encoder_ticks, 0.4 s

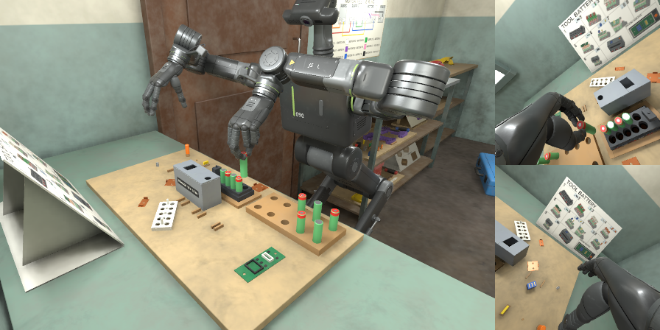R joints 122 64 -85 117 -99 86 -128, 488 -269 210, 0 0 -100, 100 0 0, 96, tips 15 -12 123, 21 106 124, 4 106 125, -13 107 122, -28 104 102. L joints 120 34 -90 117 73 -91 86, 486 86 166, 0 0 -100, -100 -8 0, 11, tips 15 -33 124, 24 -60 125, 7 -58 125, -10 -41 56, -22 -42 51. Torso joints 176. Base. Camera 952 608 468, -61 -67 -43, -74 68 -1
3438,2780,1083,3375,918,3023,595,96,15,-12,123,21,106,124,4,106,125,-13,107,122,-28,104,102,3411,2438,1026,3378,2878,1015,3031,11,15,-33,124,24,-60,125,7,-58,125,-10,-41,56,-22,-42,51,176,0,0,2048

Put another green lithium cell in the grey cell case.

3438,2780,1084,3376,918,3023,596,96,15,-12,123,21,106,124,4,106,125,-13,107,122,-28,104,102,3406,2281,1048,3286,2880,1052,2989,0,16,-43,121,22,-54,123,7,-54,123,-10,-43,55,-22,-42,51,176,0,0,2048
